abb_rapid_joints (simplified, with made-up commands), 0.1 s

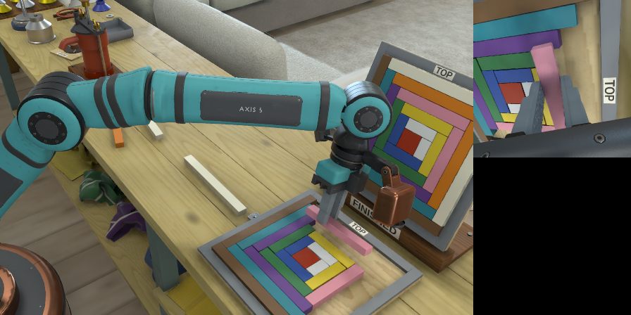R joints 33 38 55 -10 99 46, 805 -524 66, -25 -4 -97, 95 18 -26, 21. Base. Camera 329 -1047 719, 37 71 -60, 88 -47 -1
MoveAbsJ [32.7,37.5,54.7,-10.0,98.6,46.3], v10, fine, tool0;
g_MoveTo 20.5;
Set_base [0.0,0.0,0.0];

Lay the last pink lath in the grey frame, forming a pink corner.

MoveAbsJ [33.3,39.9,51.5,-10.1,100.3,48.4], v150, fine, tool0;
g_MoveTo 0.0;
Set_base [-0.2,0.2,0.0];
